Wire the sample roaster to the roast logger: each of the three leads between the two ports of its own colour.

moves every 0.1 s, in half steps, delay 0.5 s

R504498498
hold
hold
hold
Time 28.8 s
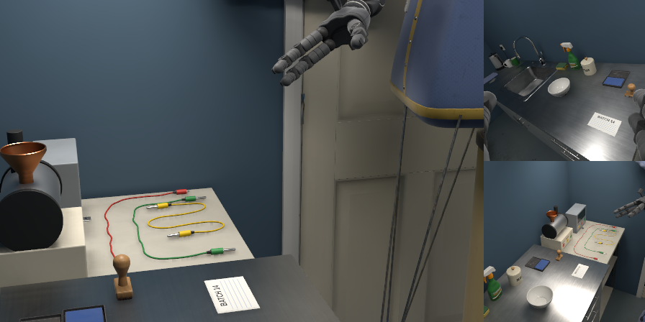C517 R538555596454532418429542556152t500408677i515590678m485590678e486499722

R507498498
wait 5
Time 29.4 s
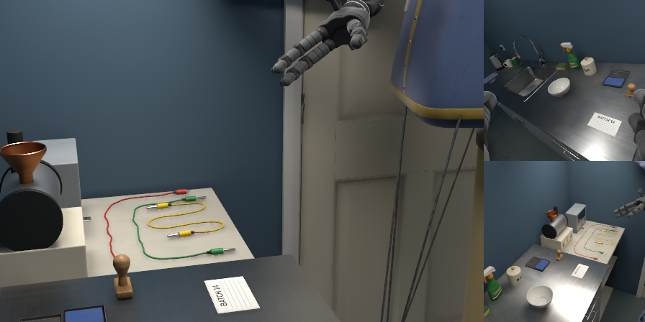C517 R538556596454532417429543556152t500408677i515590678m485590678e486500723

B500502500
B501507500
B501514499
B502521499
B502527499
B503534499
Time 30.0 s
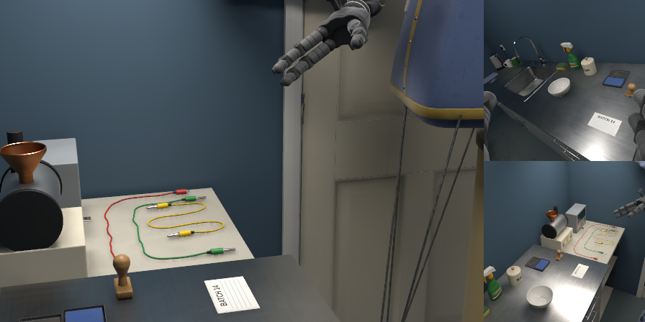C517 R538556596454532417429543556152t500408677i515590678m485590678e486500722

B503541498
B504546498
B504552498
B505556498
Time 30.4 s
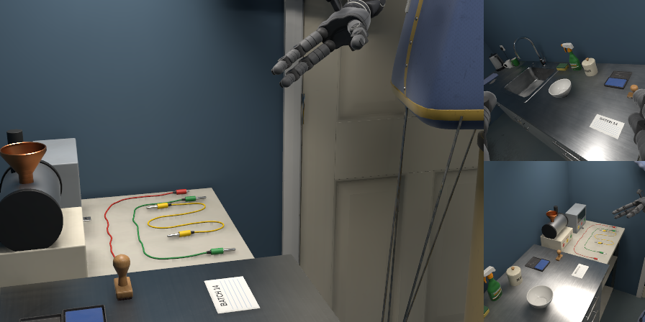C517 R537555592453532418429543556152t500408677i515590678m485590678e486500717

B505562498
B505565498
B505567497
B506570497
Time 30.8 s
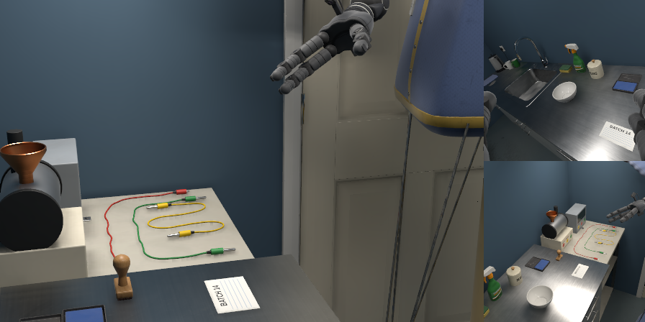C517 R536555575453532418430543557152t500408677i515590678m485590678e485500701

B506572497
B506573497
B506573497
B506573497
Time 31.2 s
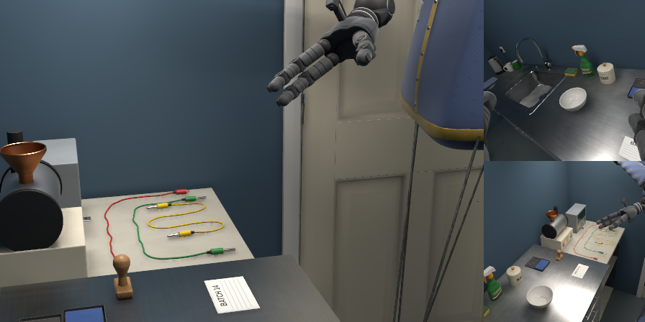C517 R534556550453532418430543557152t500408677i515590678m485590678e483500677

B506572497
B506571498
B506568498
B506565498
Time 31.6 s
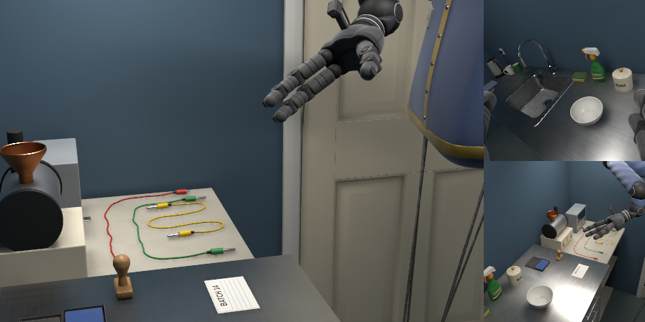C517 R530556521452532419431543558152t500408677i515590678m485590678e482500648

B505562497
B505558497
B504552498
B504546499
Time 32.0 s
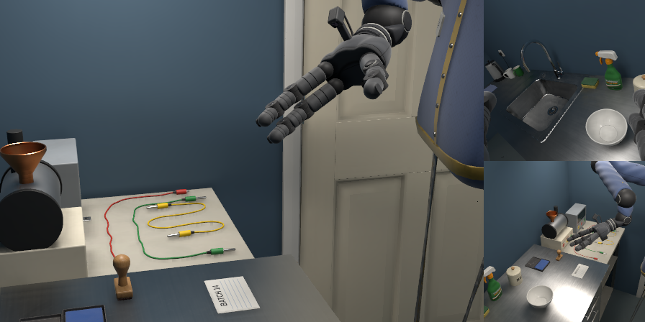C517 R527556492451532419431543559152t500408677i515590678m485590678e479500619

B503540499
B503535498
B502528498
B502521499
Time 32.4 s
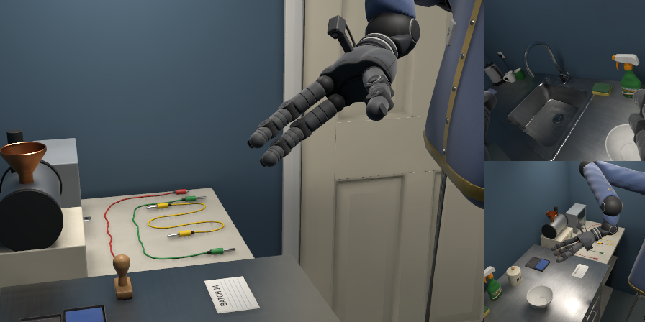C517 R524556469451532419431543559152t500408677i515590678m485590678e477500594

B501514500
B501507500
hold
hold
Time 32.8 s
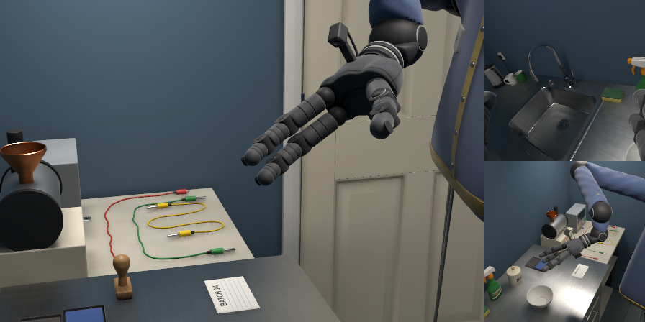C517 R522556449450532420432542559152t500408677i515590678m485590678e476500577

hold
hold
hold
R492498506503502503500t500501500i500499500m500499500e502470518
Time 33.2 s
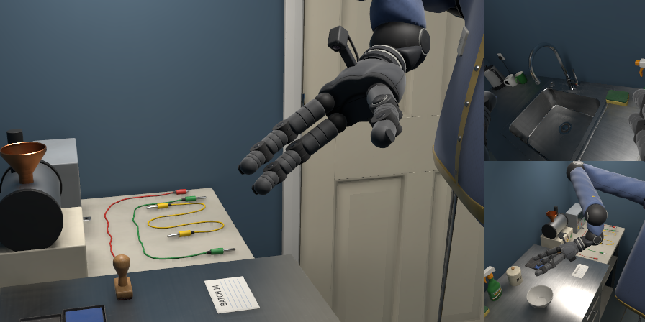C517 R521556442450532420432542560152t500408677i515590678m485590678e475500571

R476500521509504505500t500505500i500495500m500495500e510430525
R454500537512508508500e507440549
R436502550515510508500t500504500i500496500m500496500
R419502564517512507500t500504500i500496500m500496500
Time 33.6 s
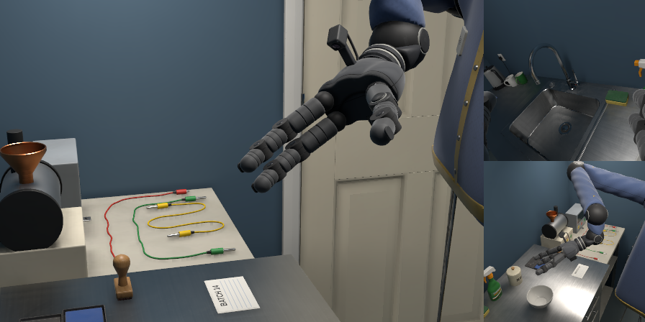C517 R521555444450532420432543559152t500408677i515590678m485590678e475500571

R409502575519512509500i500496500m500496500
R410502580519512509500t500503500
R416502583520512507500t500502500i500499500m500499500
R419500585520514507500t500510503i500493502m500493502e512492607
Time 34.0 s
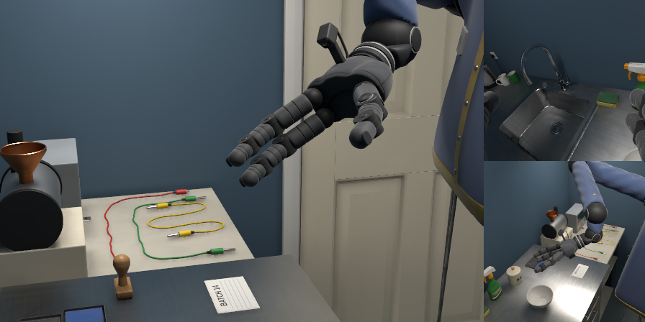C517 R515556448447534423432537563150t500413677i515586679m485586679e477488575

R423500587519512506500t500501500i500499500m500499500e519490605
R426498592520512505500t500507501i500494501m500494501e522496611
R428498596519512503500t500498499i500501499m500501499e525504610
R432498600520512502500t500496499i500503499m500503499e529504612
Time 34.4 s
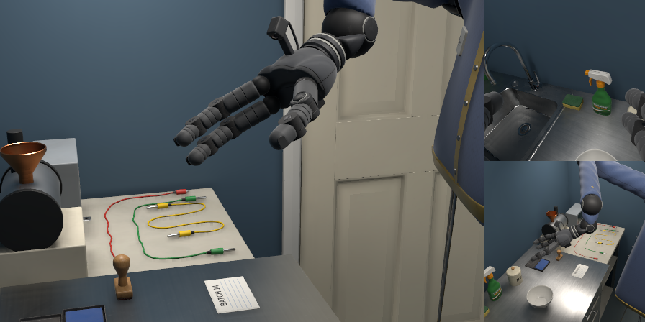C517 R496557463438540432436525573141t500417677i515581679m485581679e476488596

R435498603520512502500e533502607
R442498604518512500500t500497499i500503499m500503499e537502606
R447498605518512500500e542502607
R452498608517510499500e549506608
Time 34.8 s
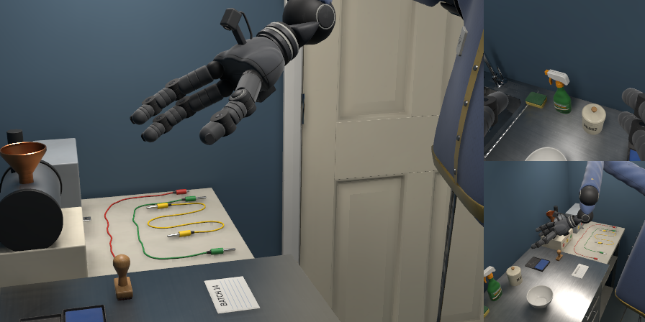C517 R479557483431546444442512580133t500422678i515577679m485577679e480485618

R457496612517510499500e552514608
R461496616517510496500e557514607
R466498617517510496500e561514603
R471498616515510495500e565512598
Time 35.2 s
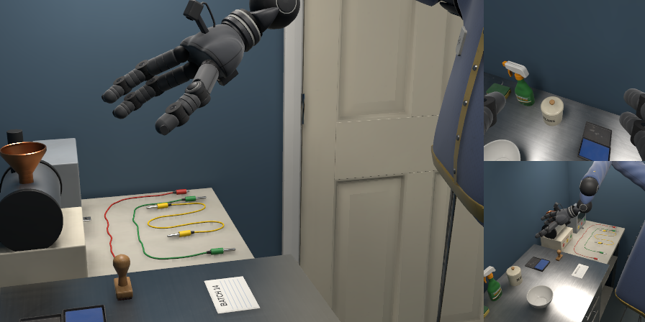C517 R464557506427552456448500586139t500419677i515580678m485580678e486485640

R477498616515508495500e571514598
R481498617514508494500e575518596
R488500618512508492500e581522596
R494500621512508492500e585524591
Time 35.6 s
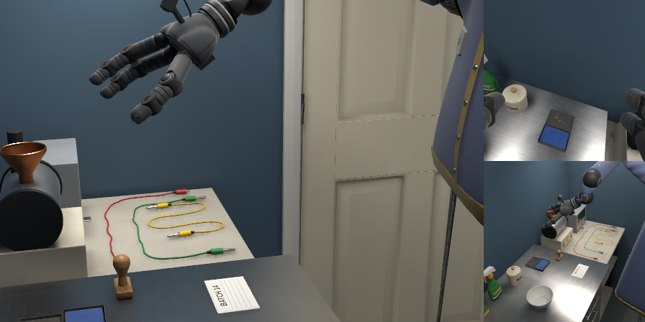C517 R454557530425557467454490588139t500418677i515580678m485580678e497486661

R500500620512506492500e589526587
R504502622509506492500e596530585
R511502620508506491500e600530581
R518504621508506491500e605532577
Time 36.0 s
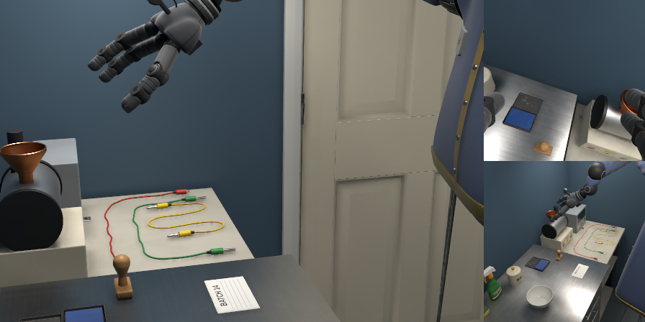C517 R448558556426563478459483589139t500418677i515580678m485580678e511488681

R524506620506504490500e609534570
R529508617506504490500e613536569
R535508614504504490500
R537510603504502490500
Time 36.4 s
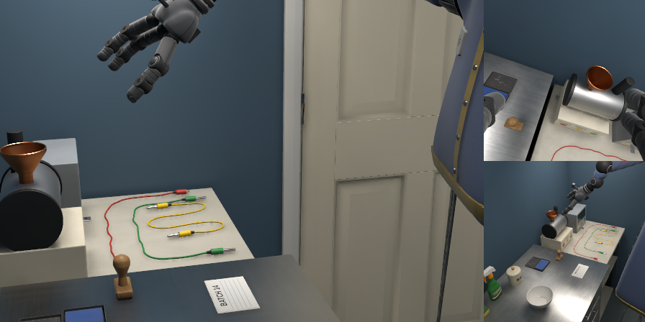C517 R448559582429568486461478590139t500418677i515580678m485580678e529492699

R535510587502502491500
R531508565501502493500
R524504543
R514500520
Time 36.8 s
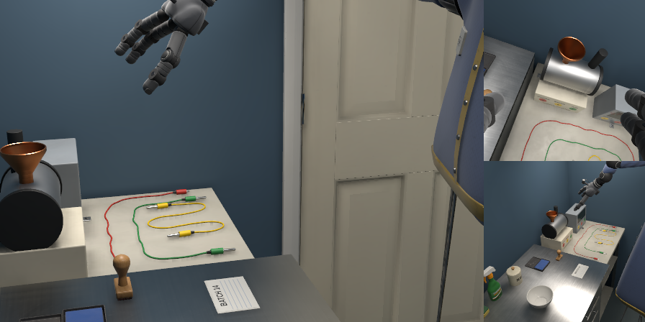C517 R452561609433574491462477590139t500418677i515580678m485580678e551498714

R504498504501500499500
hold
hold
hold
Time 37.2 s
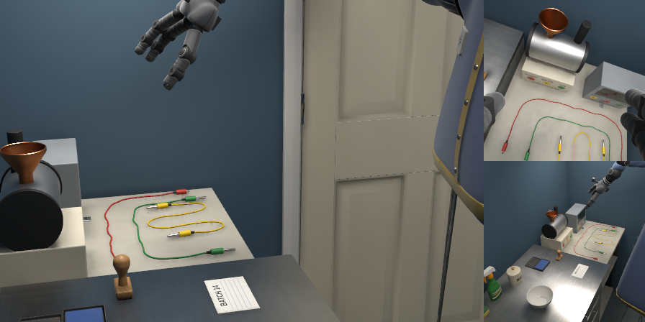C517 R459563628438578492462479590139t500418677i515580678m485580678e570506723

R504496498
R505494497
R505492494
hold
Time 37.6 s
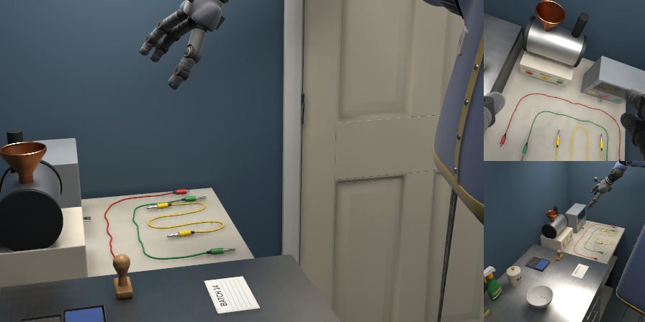C517 R460564631439579493462479590139t500418677i515580678m485580678e573507724

hold
hold
hold
R511512491500500497500t500505500i500496500m500496500
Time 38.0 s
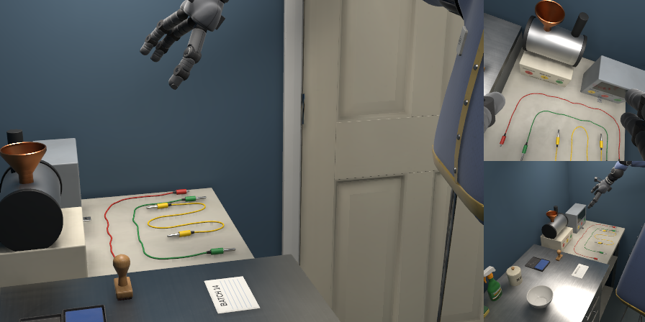C517 R461564631439579493462479590139t500418677i515580678m485580678e573507724

R519530482501502496500t500512500i500488500m500488500
R525554472501504493500i500488500m500488500e481504494
R529572467504504490500t500508500i500488500m500488500e470500489
R533594463506506487500t500504500i500488500m500488500
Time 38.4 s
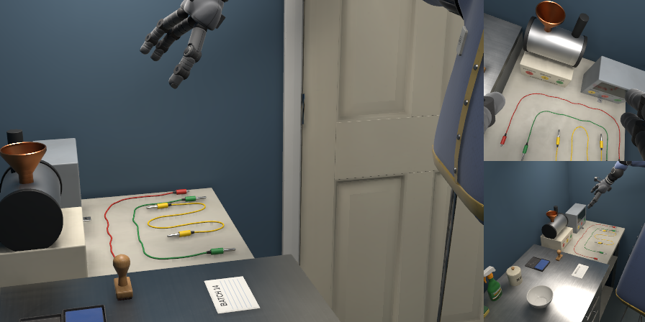C517 R461563631439579493462479590139t500418677i515580678m485580678e573507724

R535608461510508485500t500504500i500488500m500488500
R533612460510510482500t500506499i500488500m500488500e408478459
R533614463510512477500t500508499i500488500m500488500e399454448
R531612466508512470500t500509500i500488497m500488497e397450441
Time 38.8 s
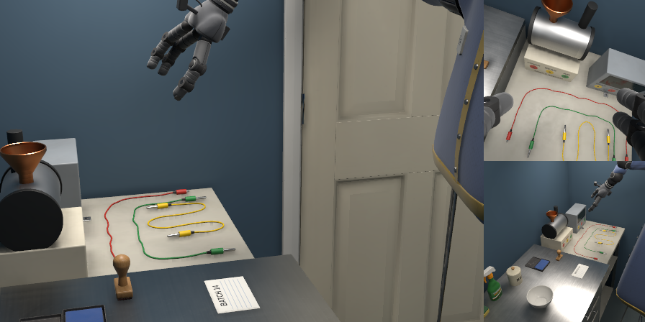C517 R464572627442581494463480591117t500429677i515569678m485569678e570507723

R529614467505510461500t500509500i500488491m500488491e402482439
R527614470500510452500t500509500i500487485m500487485e410510441
R524614473497510446500t500509500i500488486m500488486e421536451
R521614473494510447500t500512493i500489491m500489491e425550449
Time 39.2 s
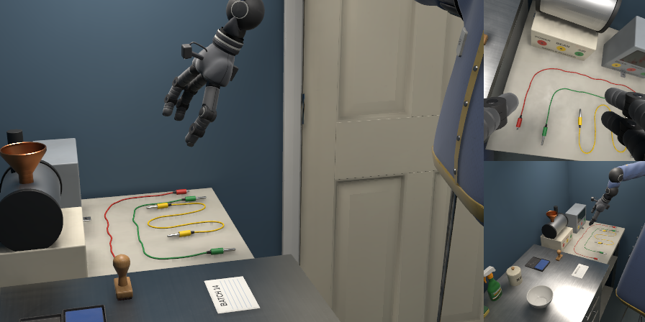C517 R470592621450586502465478591100t500434677i515556678m485556678e554505716

R522614472496510451500t500512488i500490496m500490496e428560449
R520604475498508460500t500512484i500494499m500494499e438560453
R519586479498504472500t500511489i500495500m500495500e454554462
R515562484499502483500t500509494i500496500m500496500e470538476
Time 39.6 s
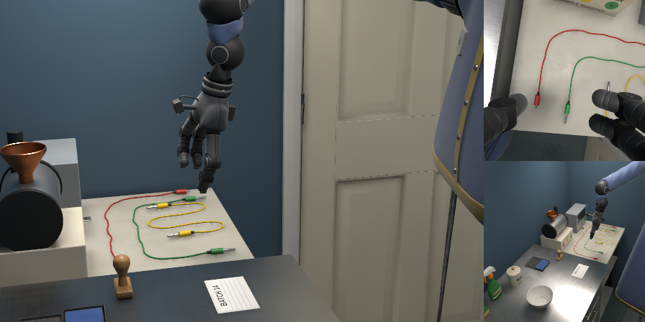C517 R477621614480598508468485594068t500447677i515537666m485537666e531500702

R512544489500502492500t500507498
R505520494500502497500t500505499
Rt500505500
hold
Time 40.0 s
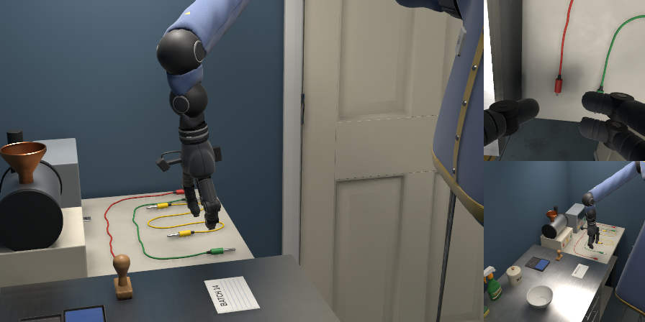C517 R481644609513599506471498596041t500463662i515527660m485527660e515511690

Rt500505499i500498499m500498499
Rt500500499i500499500m500499500
Rt500502499i500497499m500497499
R501498499t500500501i500501501m500501501
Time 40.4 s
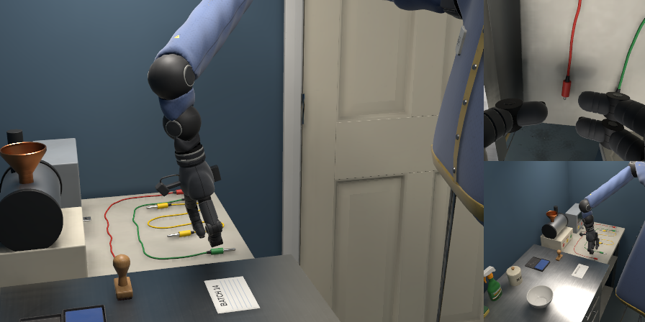C517 R483653607519598505472500596029t500472658i515523660m485523660e510517686

R500498497i500501500m500501500
hold
R501496499i500501500m500501500
hold
hold
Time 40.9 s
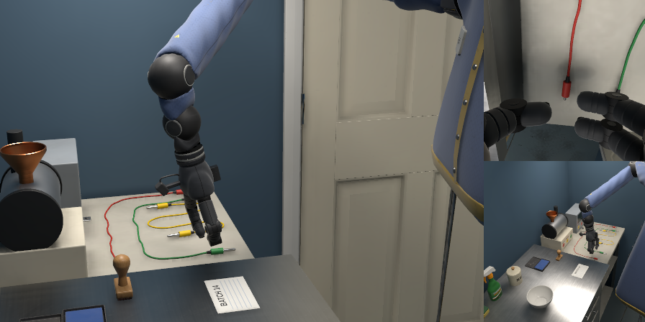C517 R483653607519598505472500596024t500475658i515522660m485522660e510517686

R501506499
R503516500
R504526501500502500500
R506532502500504500500
R507540504500506500500
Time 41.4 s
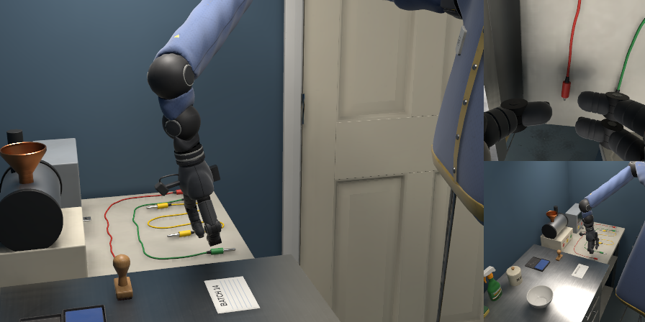C517 R483653607519598505472500596025t500476659i515523660m485523660e510517686

R507544504500506500500
R507544504
R506540502500502500500
R504534498
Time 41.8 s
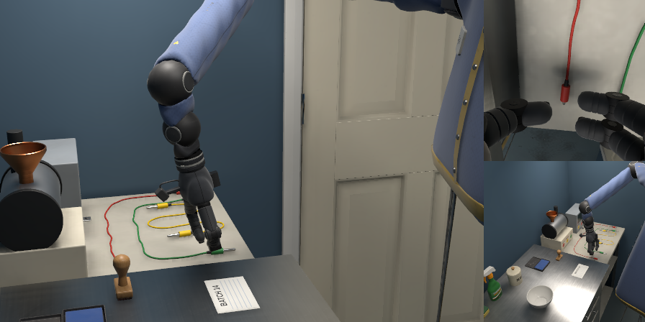C517 R483657608519598505473500596025t500476659i515523660m485523660e510519686

R503528497
R501518499e500508500
R503512500e500504500
hold
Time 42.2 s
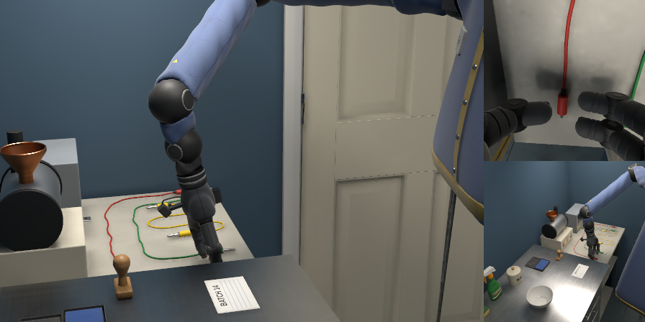C517 R484667609520598505476500597025t500476659i515523660m485523660e510525686

R503502497
Ri500501502
R503500497500502500500
hold
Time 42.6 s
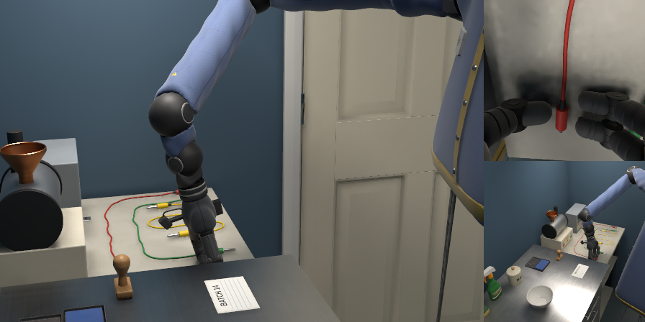C517 R484672609520598504477500597024t500476659i515522659m485523660e509529684

Ri500501503
Rt500504500i500498502m500496500
R505498497t500505499i500496501m500495500
R505496497t500505500i500496501m500495500
R505496497t500503500i500496501m500495500
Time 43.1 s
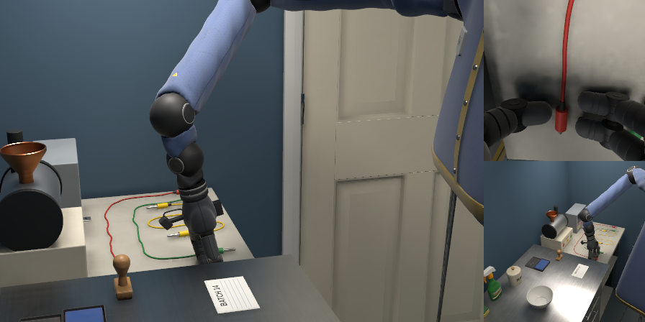C517 R484673609520598505477500597024t500476659i515522659m485523660e509529684

Rt500503500i500496501m500495500
Rt500503500i500495500m500495500
Rt500503500i500495500m500495500
Rt500504500i500495500m500495500
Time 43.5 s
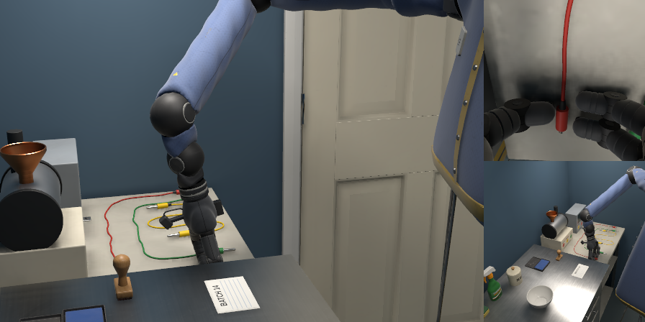C517 R484672609519598504478500598019t500479659i515521659m485520660e509529685

Rt500499500i500495500m500500499
Ri500495500m500500499
Rt500503498i500498499m500496498
hold
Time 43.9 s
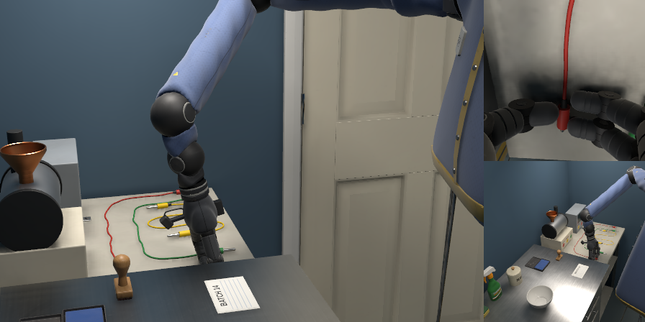C517 R485672609520598504478500597009t500483659i515515660m485514660e509529685

Rt500505498
Ri500498498m500496498
Rt500505498m500495498
Rt500505497i500497498
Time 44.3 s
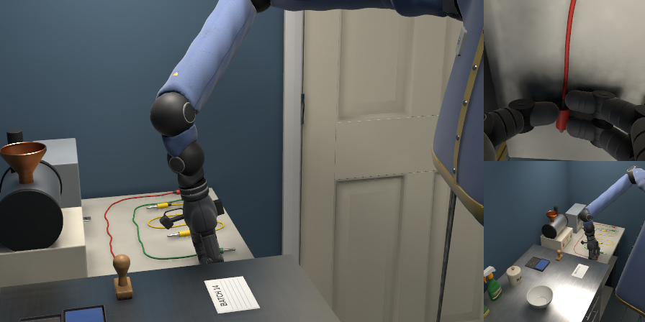C517 R485672609520598504478500597006t500483659i515510660m485513660e509529685

Rt500506497m500494497
hold
hold
R501490499t500507496i500496498m500492496
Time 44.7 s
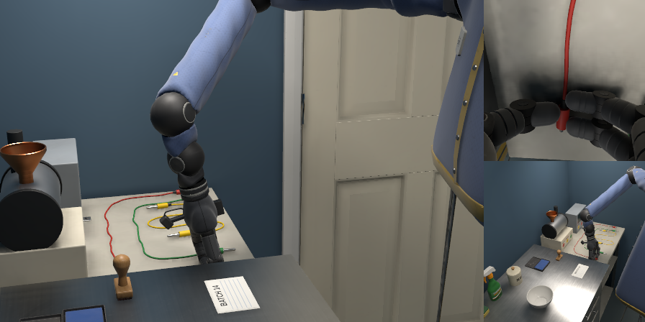C517 R485672609520598504478500597005t500484659i515510660m485513661e509529685

R501480499
R497466497502508504500t500508496i500495498
R488454495503520508500
R478450491507540517500t500509495i500494497m500491495
R471454490507560525500
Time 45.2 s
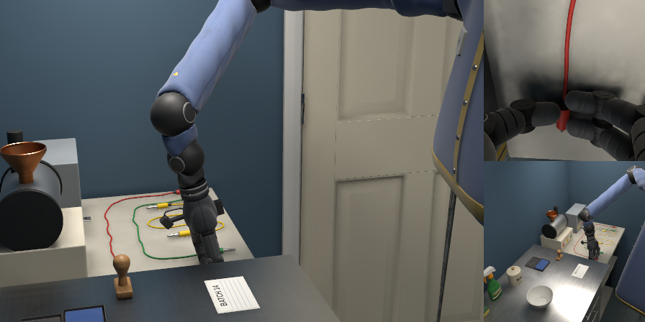C517 R485672609520598504478500597005t500484659i515510659m485513661e509529685

R464464489505574534500t500510494i500493497m500490495e527492527
R460474488501578541500
R462480488497580543500t500511493i500493496m500489494
R462486488491580543500
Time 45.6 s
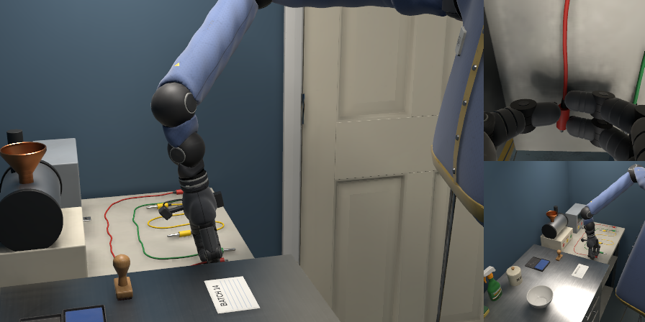C517 R483666609517598504484499599004t500484659i515510659m485513661e511526687

R462490488484580542500t500513493i500492496m500488494e530524524
R464494489478580537500
R462494488472582531500t500513492i500491495m500487493
R461498487469582526500t500514491i500490494
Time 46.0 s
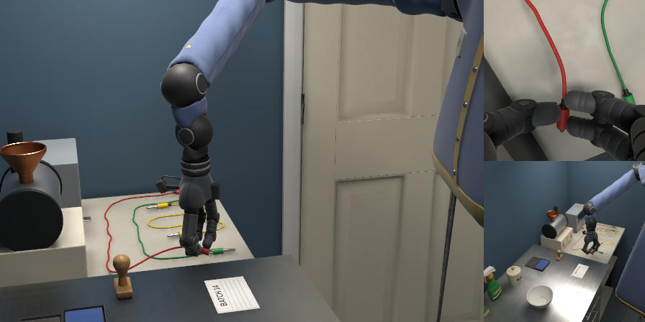C517 R475659607496600504533498594004t500484659i515509660m485513661e516524691

R460498488466582518500m500486492e513528509
R458498487462582509500e506522502
R455498487460584499500t500515490i500489494m500485492e498518496
R454500488463582491500e490516491
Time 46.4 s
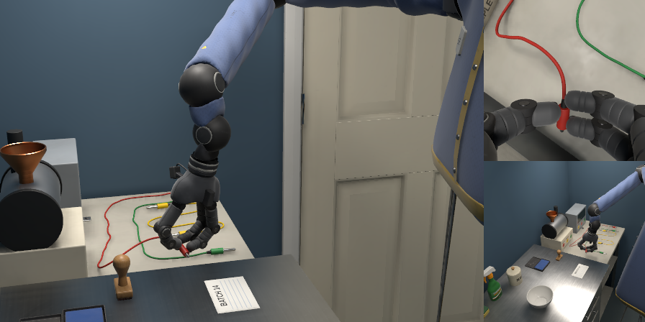C517 R466657605470595504577522559004t500485659i515510660m485513661e520528696

R451500489465582485500t500516489i500488493m500484491e481514483
R453504487466582481500e477518477
R451506486470582479500t500517489i500487493m500483491e471518472
R448506489473580479500e467518462
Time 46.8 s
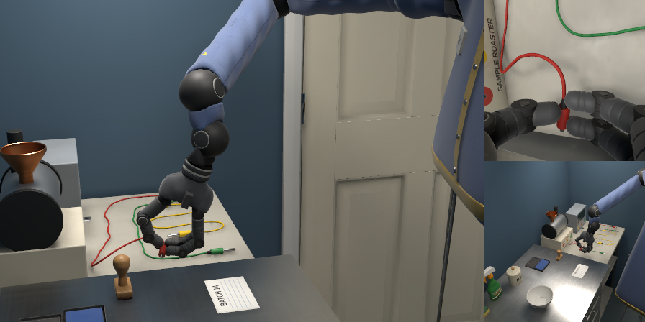C517 R457657603460591502591540498004t500485659i515510660m485513661e522534696

R448508486479572481500t500518488i500487492m500482490
R453510487484560488500t500519487i500486491
R461512489491542495500
R470508492496526499500t500520487i500485491m500481489
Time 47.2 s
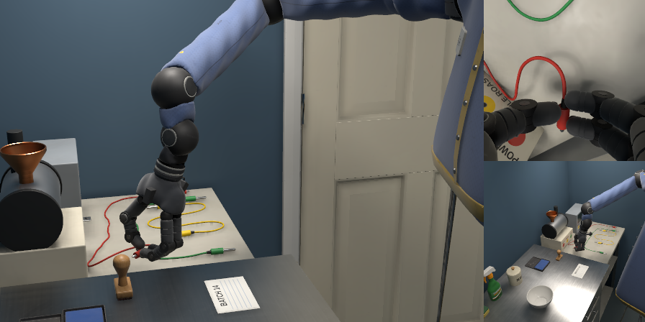C517 R447658601470595499575523437004t500485659i515509660m485513661e518537692

R485502492
R497498497t500521485i500484490m500480488
hold
R503498500499500501500
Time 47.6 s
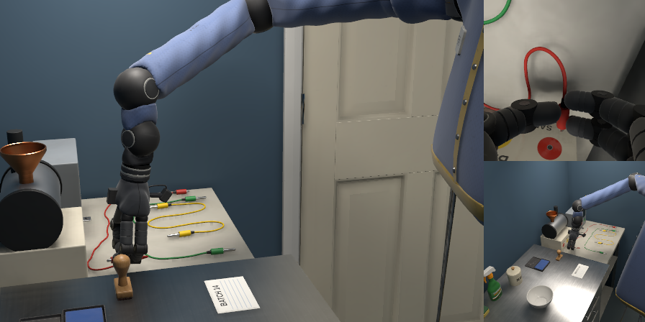C517 R437660598481598496539504408004t500485660i515509660m485513662e511541685

Rt500522484i500483489m500479487
hold
hold
R498494496
